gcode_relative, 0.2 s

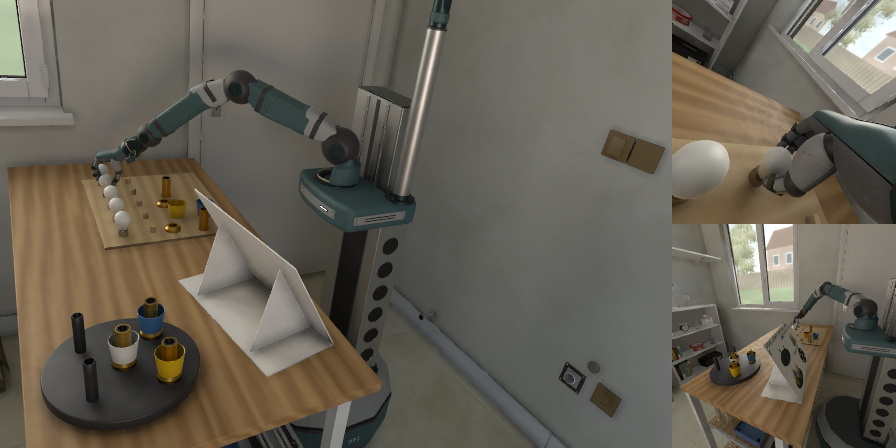R 646 -492 71, 15 -14 -98, 74 -64 20, 37, tips 15 19 124, 21 71 125, 4 71 125. Base. Camera 869 1206 796, -51 -74 -44, -85 50 14

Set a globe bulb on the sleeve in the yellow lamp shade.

G91 G1 X0.3 Y0.3 Z3.2 A0.0 B0.0 C0.0 S21.6
M100 (thumb) 0.1 0.3 0.1
M100 (index) 0.0 -1.2 0.2
M100 (middle) 0.0 -1.0 -0.1
